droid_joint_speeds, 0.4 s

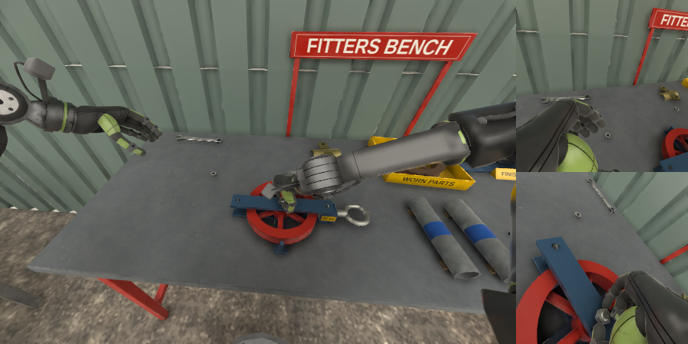R joints 117 41 -127 125 -124 52 -96, 448 -124 55, -2 0 -100, 97 24 -2, 12, tips 17 28 107, 17 66 107, 6 44 74, -10 40 66, -22 39 59. L joints 66 53 -34 92 95 -75 34, 534 210 240, -12 -66 -74, -98 20 -1, 61, tips 15 -9 125, 21 -85 126, 4 -85 125, -12 -85 122, -27 -87 109. Torso joints 380. Base. Head -7 42. Camera 106 -10 496, 74 -9 -67, -12 -99 0

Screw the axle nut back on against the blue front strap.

[0.16, 0.09, -0.26, -0.18, 0.54, -0.78, -1.33, 0.88, 0.000, 0.000, 0.000, 0.000, 0.000, 0.000, 0.000, 0.000, 0.000, 0.000, 0.000, 0.000, 0.000, 0.000, 0.000, 0.00, 0.00, 0.00, 0.00, 0.00, 0.00, 0.00, 0.36, 0.000, 0.000, 0.000, 0.000, 0.000, 0.000, 0.000, 0.000, 0.000, 0.000, 0.000, 0.000, 0.000, 0.000, 0.000, 0.000, 0.000, 0.000, 0.000, 0.00, 0.00]
